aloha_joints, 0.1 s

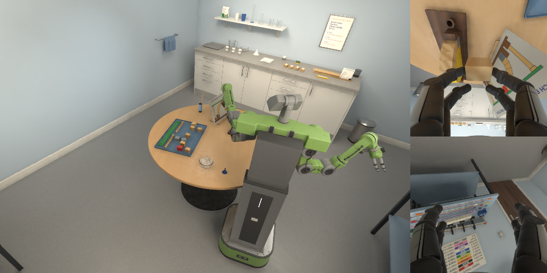R joints 70 8 66 79 129 137 67, 267 -711 343, 24 -66 -71, 94 -3 34, 126, tips 18 -74 147, 18 74 147, -18 74 147, -18 -74 147. L joints 28 47 51 21 55 -120 -80, 690 453 273, 42 -5 -91, 13 99 0, 41, tips 18 28 147, 18 -29 147, -18 -22 146, -18 22 146. Torso joints 612. Base. Camera -1178 128 1332, 76 22 -61, 31 -95 6
[0.491, 0.812, 0.890, 0.359, 0.962, -2.094, -1.403, 0.33, 0.018, 0.028, 0.147, 0.018, -0.029, 0.147, -0.018, -0.022, 0.146, -0.018, 0.022, 0.146, 1.228, 0.138, 1.145, 1.374, 2.245, 2.390, 1.178, 1.00, 0.018, -0.074, 0.147, 0.018, 0.074, 0.147, -0.018, 0.074, 0.147, -0.018, -0.074, 0.147, 0.612, 0.000, 0.000, 0.000]

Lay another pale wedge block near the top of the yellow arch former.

[0.405, 0.873, 0.808, 0.358, 0.898, -2.008, -1.391, 0.21, 0.018, 0.025, 0.146, 0.018, -0.023, 0.146, -0.018, -0.024, 0.146, -0.018, 0.024, 0.146, 1.228, 0.138, 1.145, 1.373, 2.246, 2.390, 1.178, 1.00, 0.018, -0.074, 0.147, 0.018, 0.074, 0.147, -0.018, 0.074, 0.147, -0.018, -0.074, 0.147, 0.613, 0.000, 0.000, 0.000]
